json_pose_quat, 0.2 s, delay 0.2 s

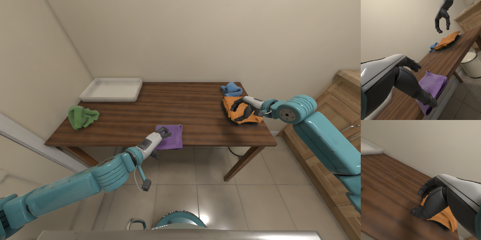R 537 -254 952, 16 34 -93, 99 0 17, 41, tips 15 19 124, 21 75 125, 4 75 125. L 404 72 902, 39 -27 -88, -79 39 -47, 94, tips 15 8 124, 21 -101 126, 4 -101 125. Base. Head 0 49. Camera 149 0 1353, 66 0 -75, 0 -100 0
{"right": {"position": [0.537, -0.254, 0.952], "rotation": [0.063, -0.682, -0.705, -0.182], "gripper": 0.041, "thumb": [0.015, 0.019, 0.124], "index": [0.021, 0.075, 0.125], "middle": [0.004, 0.075, 0.125]}, "left": {"position": [0.404, 0.072, 0.902], "rotation": [0.097, -0.503, 0.829, -0.224], "gripper": 0.094, "thumb": [0.015, 0.008, 0.124], "index": [0.021, -0.101, 0.126], "middle": [0.004, -0.101, 0.125]}, "base": [0.000, 0.000, 0.000], "head": [-0.001, 0.849]}

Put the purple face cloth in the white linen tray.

{"right": {"position": [0.538, -0.254, 0.952], "thumb": [0.015, 0.018, 0.124]}, "left": {"position": [0.416, 0.065, 0.881], "rotation": [0.134, -0.559, 0.762, -0.299], "thumb": [0.015, 0.007, 0.124], "middle": [0.004, -0.100, 0.125]}, "head": [0.001, 0.850]}
